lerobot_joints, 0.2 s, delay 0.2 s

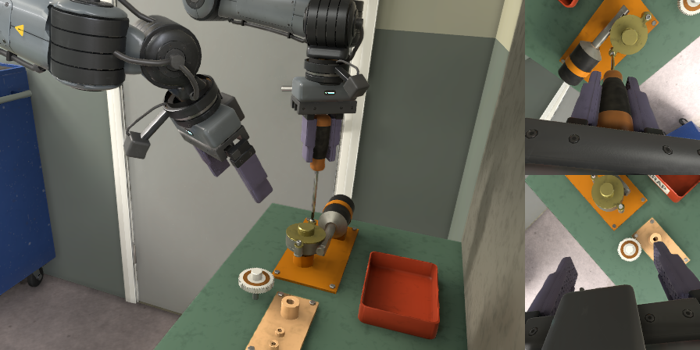R joints -31 4 -4 113 -46 -52 -9, 272 -93 202, 27 44 -85, 85 -52 0, 94. L joints 0 -2 -16 91 -71 -93 -150, 346 71 198, 1 1 -100, -84 -54 -1, 28. Torso joints 774. Base. Camera 505 -635 461, -32 86 -40, 93 36 5
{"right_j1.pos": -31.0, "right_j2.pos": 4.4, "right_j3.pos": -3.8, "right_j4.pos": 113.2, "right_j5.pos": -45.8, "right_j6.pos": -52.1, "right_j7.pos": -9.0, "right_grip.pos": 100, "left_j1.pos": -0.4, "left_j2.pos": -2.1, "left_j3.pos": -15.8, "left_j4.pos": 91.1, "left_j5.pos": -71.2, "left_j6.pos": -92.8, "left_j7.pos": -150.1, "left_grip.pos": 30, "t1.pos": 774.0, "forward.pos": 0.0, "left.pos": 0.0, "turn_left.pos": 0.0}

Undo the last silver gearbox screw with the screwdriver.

{"right_j1.pos": -31.0, "right_j2.pos": 4.4, "right_j3.pos": -3.8, "right_j4.pos": 113.2, "right_j5.pos": -45.9, "right_j6.pos": -52.1, "right_j7.pos": -8.9, "right_grip.pos": 100, "left_j1.pos": -1.2, "left_j2.pos": 0.1, "left_j3.pos": -18.9, "left_j4.pos": 92.0, "left_j5.pos": -60.3, "left_j6.pos": -91.3, "left_j7.pos": -135.6, "left_grip.pos": 0, "t1.pos": 773.8, "forward.pos": 0.1, "left.pos": 0.1, "turn_left.pos": 0.0}
